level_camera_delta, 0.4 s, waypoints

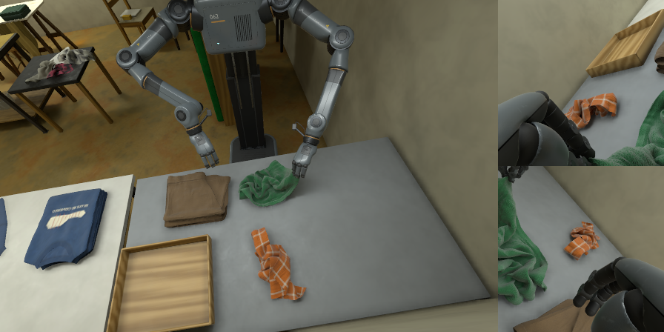R -248 791 591, -1 100 1, 47 1 -88, 44, tips 17 16 124, 26 77 125, 6 78 124, -15 77 121. L 118 836 517, -12 96 -24, 45 27 85, 0, tips 15 -37 124, 24 -51 125, 6 -52 125, -13 -47 121. Base. Camera 999, -9 82 56, 99 10 0

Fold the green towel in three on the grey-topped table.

R499501501500501500501t500500500i500500500m500501500r500499500 L451500484500508500500t508462481i498523489m500511494r500500500 B500500538
